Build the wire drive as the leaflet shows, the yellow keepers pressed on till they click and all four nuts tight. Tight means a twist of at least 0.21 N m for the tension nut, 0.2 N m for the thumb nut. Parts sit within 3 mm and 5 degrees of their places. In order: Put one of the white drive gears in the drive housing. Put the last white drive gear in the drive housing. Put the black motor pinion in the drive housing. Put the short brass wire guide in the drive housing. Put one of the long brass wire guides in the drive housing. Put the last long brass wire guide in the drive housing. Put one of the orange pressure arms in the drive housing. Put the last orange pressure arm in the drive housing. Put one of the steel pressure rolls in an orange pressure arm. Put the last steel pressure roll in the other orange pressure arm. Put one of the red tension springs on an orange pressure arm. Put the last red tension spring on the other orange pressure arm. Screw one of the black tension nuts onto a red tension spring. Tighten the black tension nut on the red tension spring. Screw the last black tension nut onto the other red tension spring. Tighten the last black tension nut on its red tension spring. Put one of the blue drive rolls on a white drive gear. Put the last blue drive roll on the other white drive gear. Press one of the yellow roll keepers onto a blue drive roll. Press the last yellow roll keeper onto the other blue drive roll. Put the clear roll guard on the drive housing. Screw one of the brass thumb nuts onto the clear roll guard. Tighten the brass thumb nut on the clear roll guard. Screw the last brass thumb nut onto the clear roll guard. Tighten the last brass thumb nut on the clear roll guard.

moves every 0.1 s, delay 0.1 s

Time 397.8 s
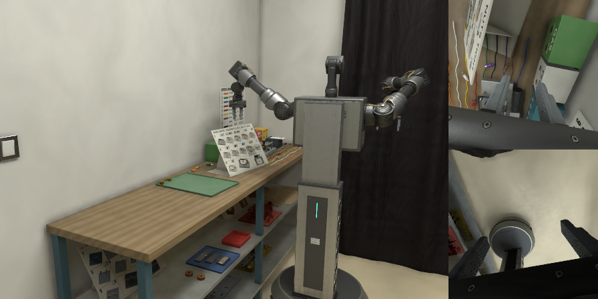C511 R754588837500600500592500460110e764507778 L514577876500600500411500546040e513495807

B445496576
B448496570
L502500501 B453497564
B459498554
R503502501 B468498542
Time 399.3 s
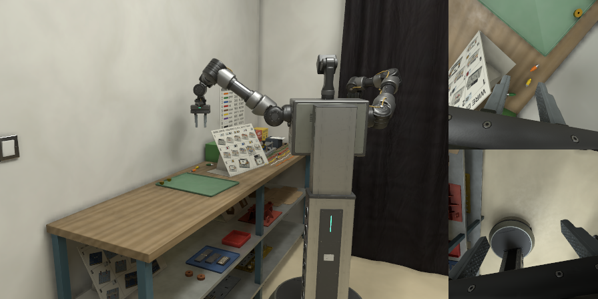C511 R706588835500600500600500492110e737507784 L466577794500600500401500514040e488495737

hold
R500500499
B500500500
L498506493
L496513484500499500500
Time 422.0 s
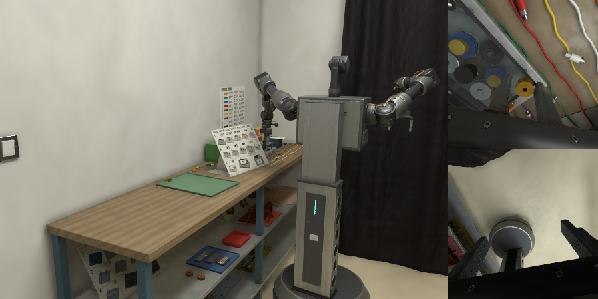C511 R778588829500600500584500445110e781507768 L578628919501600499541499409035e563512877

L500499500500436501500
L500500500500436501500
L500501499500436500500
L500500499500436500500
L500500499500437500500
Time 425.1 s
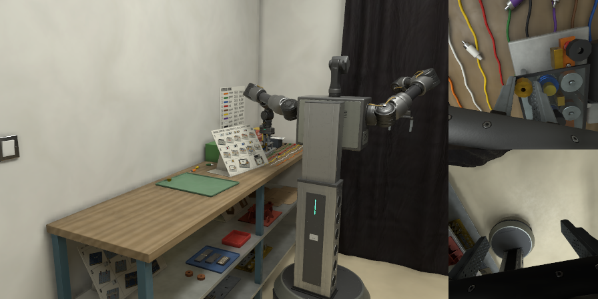C511 R778588829500600500584500445110e781507768 L579628919500600500451500587025e548528875

L499500499500564500500
L499500500500565500500
L499500500500564500500
L499500500500563500500
L499500500500564500500
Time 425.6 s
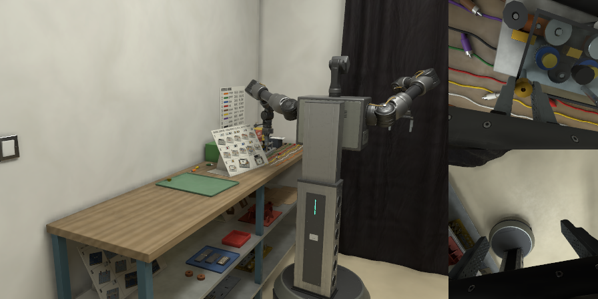C511 R778588829500600500584500445110e781507768 L579628919500600500555500583025e552523875

L498500500500564500500
L498500501500564500500
L498500501500563500500
L499500501500564500500
L499500501500564500500
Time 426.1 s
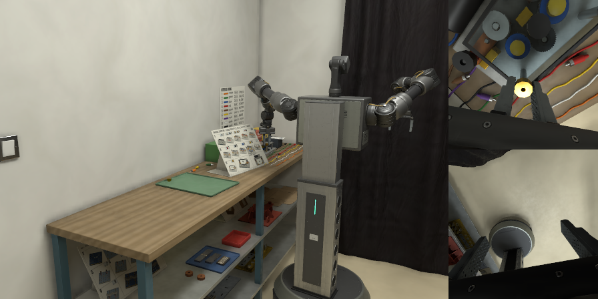C511 R778588828500600500584500445110e781507768 L579628919500600499599500490025e558517876

L499500502500565499500e510491501
L499500502500563499500
L499500502500563500500
L499500502501564500500
L500500502501565500500
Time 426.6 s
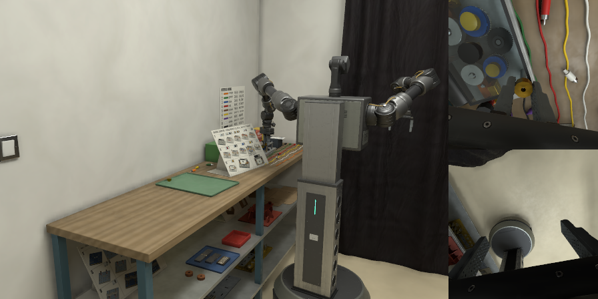C511 R778588828500600500584500445110e781507768 L579628919500600499537499407025e564512877

L500500501500565500500
L500500501500560500500
L500500501500539500500
L500500501500517500500
hold
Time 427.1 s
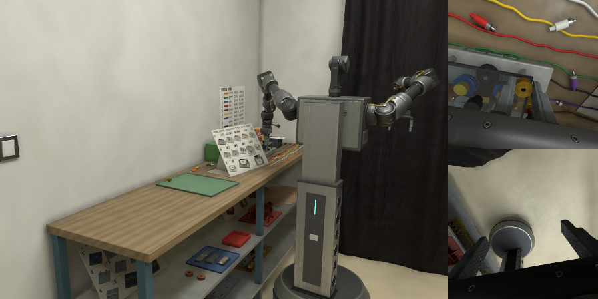C511 R778588829500600500584500445110e781507768 L579628919500600499450499413025e571509878

hold
L500500501500500500510
hold
hold
hold
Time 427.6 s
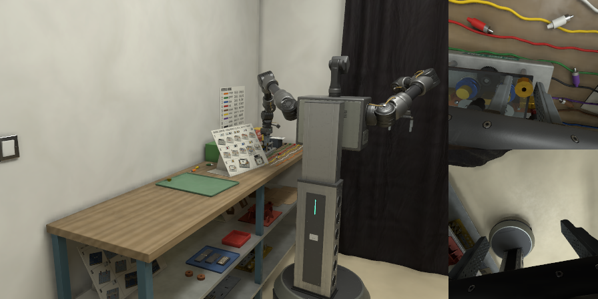C511 R778588829500600500584500445110e781507768 L579628919500600499449499414035e571509878

L500500500500495500500
L500499500500475500500
L500500500500453500500
L499500500500440500500
L499500499500437500500
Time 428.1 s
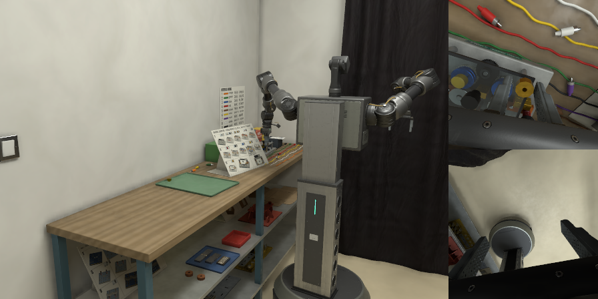C511 R778588829500600500584500445110e781507768 L579628919500600499489499401035e566511878

L499500499500436500500
L500500499500436501500
L500500500500436501500
L500499500500436501500
L500500499500436500500
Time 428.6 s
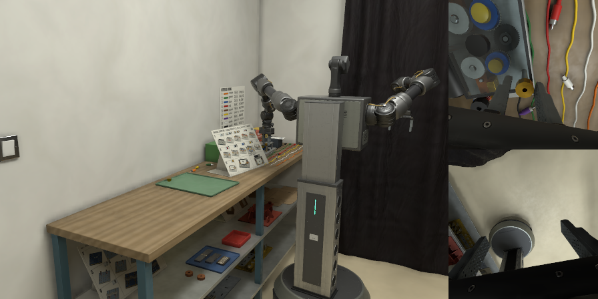C511 R778588829500600500584500445110e781507768 L579628919500600500583500444035e558516876

L500500499500436500500
L500500499500437500500
L500500499500437500500
L501500499500436500500
L501500499500436500500
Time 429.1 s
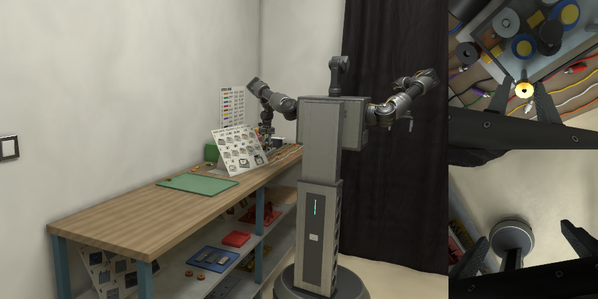C511 R778588829500600500584500445110e781507768 L579628919500600500588500547035e552522875

L500500500499436501500
L500500500499436501500
L501500500500437500500
L501500500500436500500
L500500500500436500500
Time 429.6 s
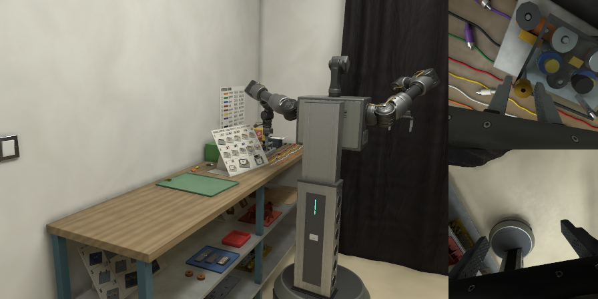C511 R778588829500600500584500445110e781507768 L579628919500600500499500600035e549527875

L500499500500437500500
L501500500500437500500
L501500500500437500500
L500500501500437500500
L500500500499440500465e496510500
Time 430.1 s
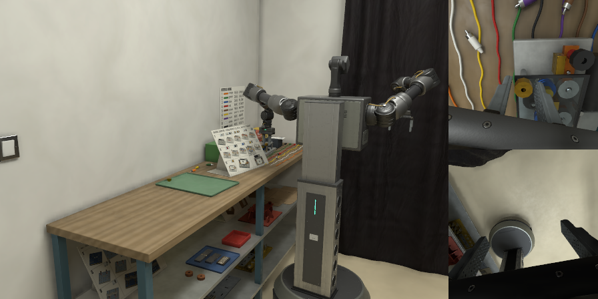C511 R778588829500600500584500445110e781507768 L579628919500600500411500545035e547530875

L500500500500460500500
L500500500500482500500
L500500500500497500500
hold
hold
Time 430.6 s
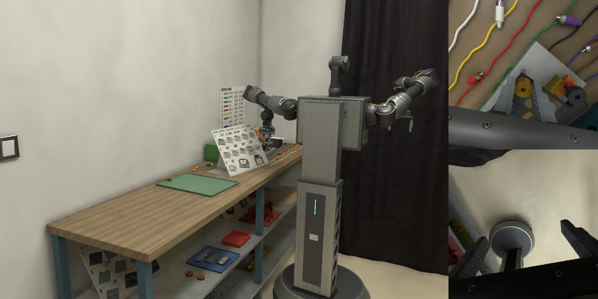C511 R778588829500600500584500445110e781507768 L579628919500600500400500500025e546532875

L500500500500504500500
L500500499500525500500
L500500499500547500500
L500500499500561500500
L500500499500563500500
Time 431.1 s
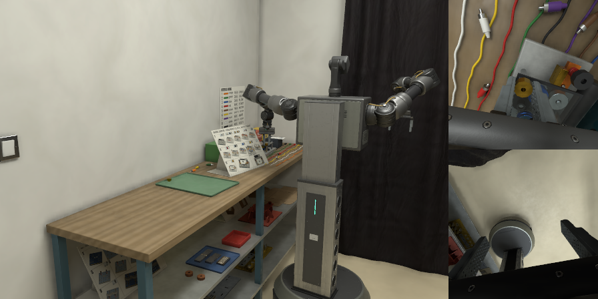C511 R778588829500600500584500445110e781507768 L579628919500600500414500550025e547530875

L500500499500564500500
L499500499500564500500
L499500499500564500500e503494500
L499500499500565500500
L499500499500564500500
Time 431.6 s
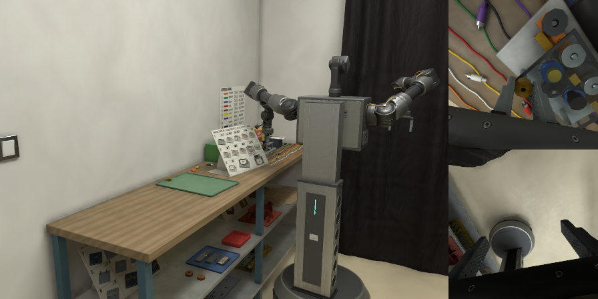C511 R778588829500600500584500445110e781507768 L579629919500600500506500600025e549526875

L499500500500564500500
L498500500500563500500
L498500500500564500500
L498500501500564500500
L498500501500564500500
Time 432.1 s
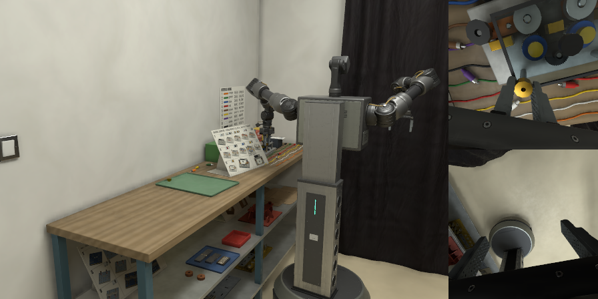C511 R778588829500600500584500445110e781507768 L579629919500600500591500541025e554521876

L498500501500564500500
L499500501500564500500
L499500502500564500500
L499500502500565500500
L499500502500565499500
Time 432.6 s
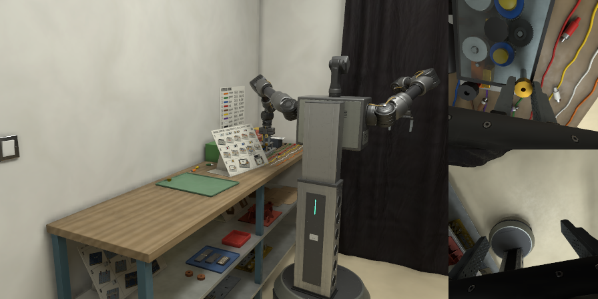C511 R778588828500600500584500445110e781507768 L579629919500600500578500438025e560515877

L499500501500561500500
L499500501501540500500
hold
L500500501500504499500
hold
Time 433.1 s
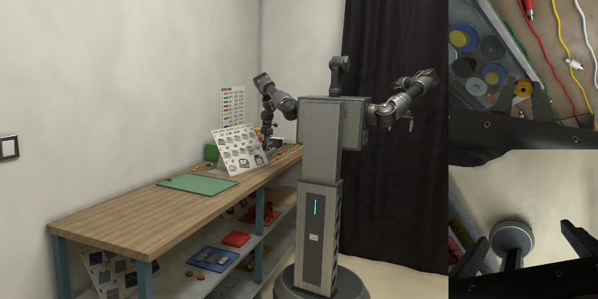C511 R778588829500600500584500445110e781507768 L579629919500600500532500405025e564512877

hold
L500500501500511500500
L500500501500520500500
L500500501500518500500
hold
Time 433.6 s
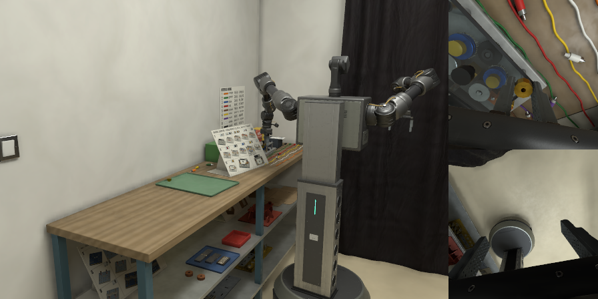C511 R778588829500600500584500445110e781507768 L579629919500600499514499401025e566511877

hold
hold
L499500501500511500500
L499500501500519500500
L500500501500516500500
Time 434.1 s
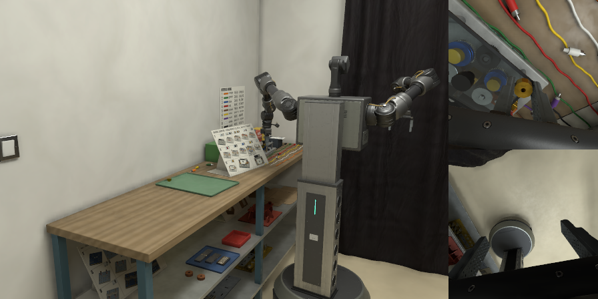C511 R778588829500600500584500445110e781507768 L579629919500600499500499400025e567511878

L500500501501508500500
hold
L500500501
L500500501500500500500
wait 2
L500500501500511500500
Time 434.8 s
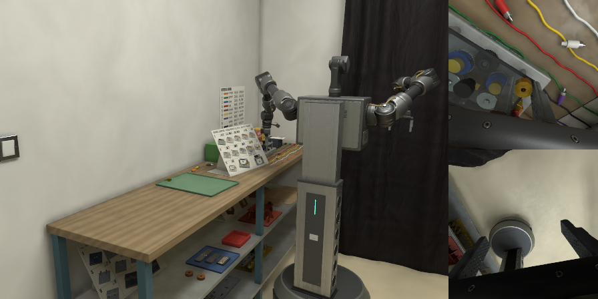C511 R778588829500600500584500445110e781507768 L579629919500600500494500400025e567511878

L501500501500520500500
L501500501500517500500
L500500501500508500500
hold
hold
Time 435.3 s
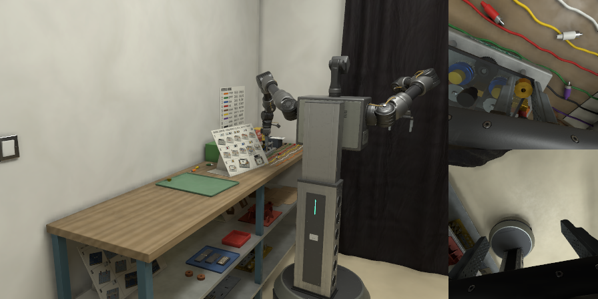C511 R778588829500600500584500445110e781507768 L579629919500600499475499403025e569510878

L500500501500507500500
L500500501501511500500
L500500501501510500500
hold
hold
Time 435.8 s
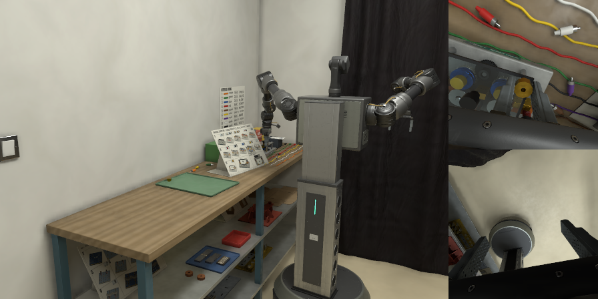C511 R778588829500600500584500445110e781507768 L579629919500600500465500406025e570510878

hold
L501504501
L500508501500500500500
L500509501
hold
hold
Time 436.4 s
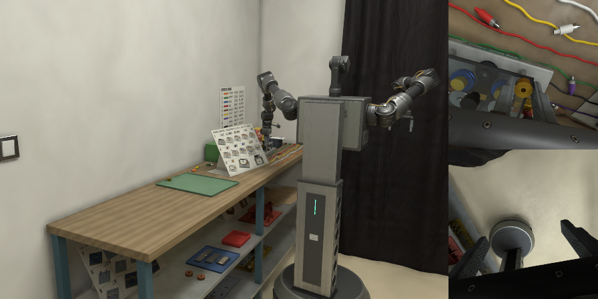C511 R778588828500600500584500445110e781507768 L579629919500600500465500407025e570510878

hold
L500504501
L500501501499500500511
L500500501
hold
hold
